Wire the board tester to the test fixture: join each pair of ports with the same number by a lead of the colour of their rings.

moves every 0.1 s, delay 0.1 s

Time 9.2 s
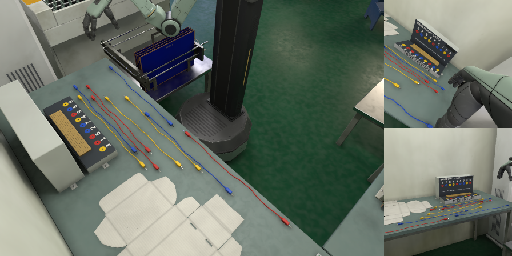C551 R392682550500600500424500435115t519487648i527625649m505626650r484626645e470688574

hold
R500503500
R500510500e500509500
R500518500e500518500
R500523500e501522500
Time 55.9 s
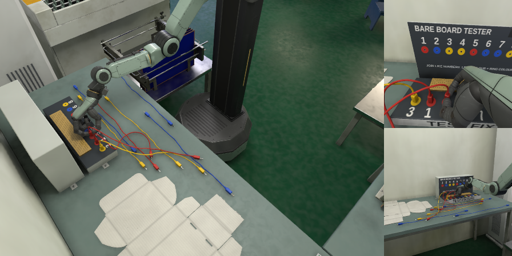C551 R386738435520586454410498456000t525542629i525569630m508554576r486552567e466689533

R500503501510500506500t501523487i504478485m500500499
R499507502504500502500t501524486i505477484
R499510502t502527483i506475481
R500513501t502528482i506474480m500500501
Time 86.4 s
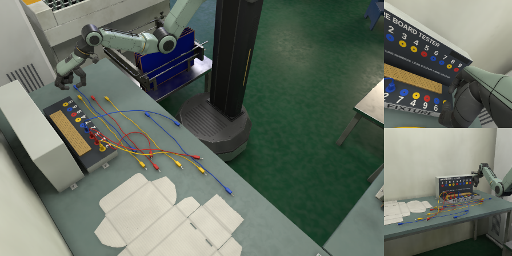C551 R361712484489599494409488459013t523534629i523579630m508552589r487548580e462691543

R479505544524494511500
R481511540523494511500
R483518537523494511500
R485526533523494512500
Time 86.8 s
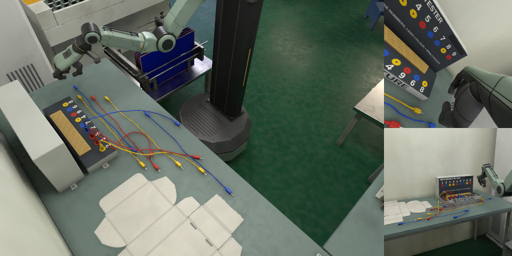C551 R351714505473593526416490447013t523534629i523579630m508552589r487548580e462692546

R487531528523494512500
R489535524521495510500
R491535519517495509500
R494532514513496507500
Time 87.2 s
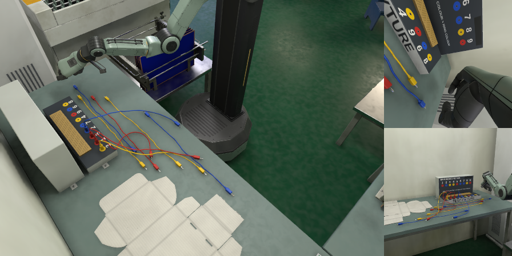C551 R344726520456574551422496438013t523534629i523579630m508552589r487548580e467696549

R496526510509497505500
R498518505505498503500
R500511502
R500505500501500501500
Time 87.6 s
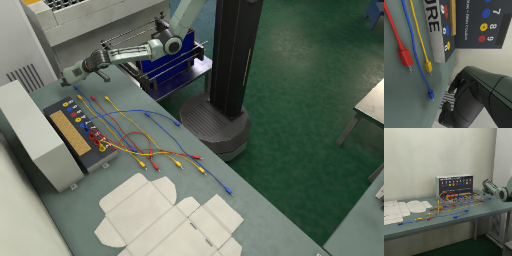C551 R342736525448562559425500434013t523534629i523579630m508552589r487548580e469698551

hold
R500500499
hold
R500501500i500499500
R500504500i500500501
